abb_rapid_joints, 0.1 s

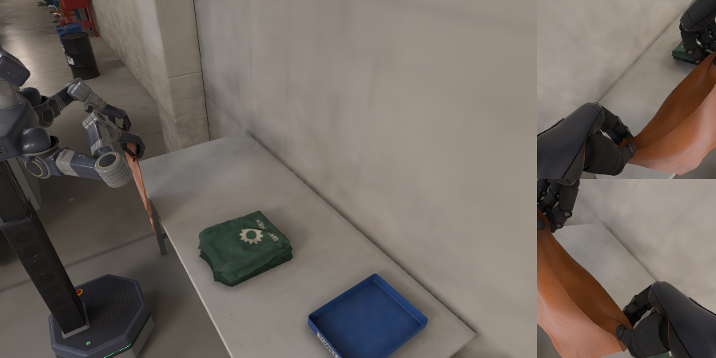R joints 46 96 -74 130 68 -85 70, 392 -95 402, 3 1 -100, 97 26 3, 3, tips 18 42 122, 20 60 126, 4 60 126, -13 52 122, -28 55 109. L joints 48 91 -66 130 70 -91 64, 391 110 418, 3 -1 -100, -97 26 -3, 0, tips 19 -47 121, 19 -62 126, 4 -56 125, -13 -52 121, -27 -54 109. Torso joints 721. Base. Camera 215 -1534 1231, 41 70 -59, 86 -51 -1
T_ROB_R: MoveAbsJ [46.1,95.9,-73.9,129.9,68.2,-84.8,69.8], vmax, fine, tool0;
T_ROB_R: g_MoveTo 3.0;
T_ROB_R: Set_thumb [17.6,42.1,122.1];
T_ROB_R: Set_index [19.8,60.4,125.7];
T_ROB_R: Set_middle [3.9,59.8,125.9];
T_ROB_R: Set_ring [-12.7,52.4,121.9];
T_ROB_R: Set_little [-27.8,54.5,108.9];
T_ROB_L: MoveAbsJ [47.7,90.7,-66.3,129.8,70.0,-91.4,63.5], vmax, fine, tool0;
T_ROB_L: g_MoveTo 0.0;
T_ROB_L: Set_thumb [18.8,-47.4,121.3];
T_ROB_L: Set_index [19.5,-62.5,126.4];
T_ROB_L: Set_middle [4.1,-56.3,124.6];
T_ROB_L: Set_ring [-12.7,-52.2,121.4];
T_ROB_L: Set_little [-27.2,-54.0,108.9];
Set_torso [721.2];
Set_base [0.0,0.0,0.0];

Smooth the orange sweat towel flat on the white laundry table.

T_ROB_R: MoveAbsJ [46.1,96.4,-72.9,129.7,69.3,-85.2,69.5], vmax, fine, tool0;
T_ROB_R: g_MoveTo 0.0;
T_ROB_R: Set_thumb [19.7,69.0,107.9];
T_ROB_R: Set_index [20.1,39.9,117.6];
T_ROB_R: Set_middle [4.4,49.0,120.5];
T_ROB_R: Set_ring [-12.6,52.1,121.8];
T_ROB_L: MoveAbsJ [47.7,91.4,-65.3,129.4,71.1,-91.7,63.2], vmax, fine, tool0;
T_ROB_L: Set_thumb [19.0,-70.4,108.1];
T_ROB_L: Set_index [19.7,-39.1,117.1];
T_ROB_L: Set_middle [4.4,-49.0,121.3];
T_ROB_L: Set_ring [-12.7,-52.1,121.4];
T_ROB_L: Set_little [-27.1,-54.0,108.9];
Set_torso [694.0];
Set_base [0.2,0.0,0.0];
